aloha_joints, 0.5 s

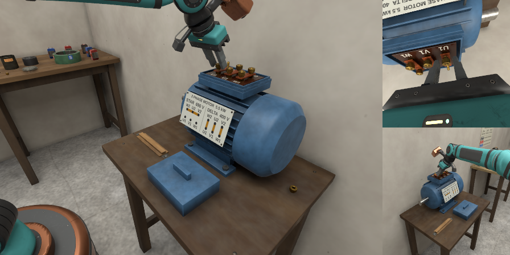R joints 10 4 91 16 56 -30, 808 -86 315, 52 13 -84, -25 97 0, 31. Base. Camera 415 -633 489, 41 75 -52, 88 -48 -1
[0.181, 0.074, 1.585, 0.272, 0.973, -0.527, 0.29, 0.000, 0.000, 0.000]

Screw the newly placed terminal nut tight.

[0.149, 0.255, 1.294, 0.119, 1.538, -1.242, 0.29, 0.000, 0.000, 0.000]
